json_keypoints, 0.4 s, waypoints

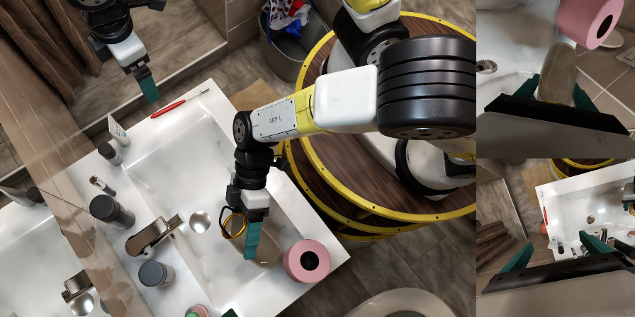R 537 -335 305, 0 0 -100, 0 100 0, 110. L 541 28 108, 50 54 -68, 12 73 67, 75. Camera 601 91 974, -18 -25 -95, -81 58 0
{"right": {"points": [537.7, -335.4, 424.8, 537.4, -400.2, 304.7, 537.5, -270.2, 304.9]}, "left": {"points": [480.9, -36.8, 188.9, 546.8, 62.6, 139.6, 535.5, -6.6, 76.0]}}

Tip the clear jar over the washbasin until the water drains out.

{"right": {"points": [537.5, -335.3, 424.8, 537.4, -400.2, 304.8, 537.4, -270.2, 304.8]}, "left": {"points": [477.8, -47.6, 183.8, 555.4, 44.5, 139.4, 522.5, -5.5, 71.1]}}
